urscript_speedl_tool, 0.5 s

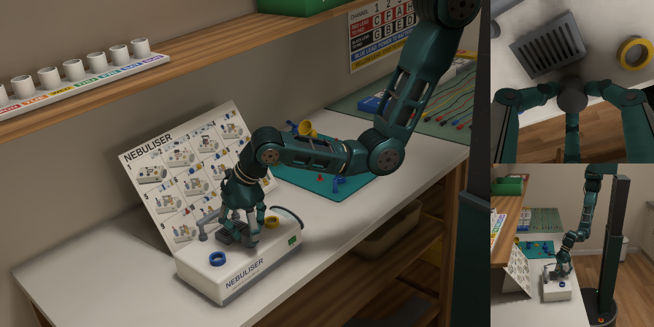R -84 718 1004, 0 100 0, 98 0 -18, 35, tips 0 -26 152, 23 13 153, -21 12 153. Base. Camera 827, -6 47 88, 99 13 0

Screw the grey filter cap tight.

speedl(in_tool([0.000, 0.000, 0.001, 0.00, -0.01, 1.64]), a=5)
rq_move(224)
set_thumb([0.000, 0.014, -0.004])
set_index([-0.016, -0.009, -0.008])
set_middle([0.017, -0.010, -0.008])
set_base([0.000, 0.000, 0.000])
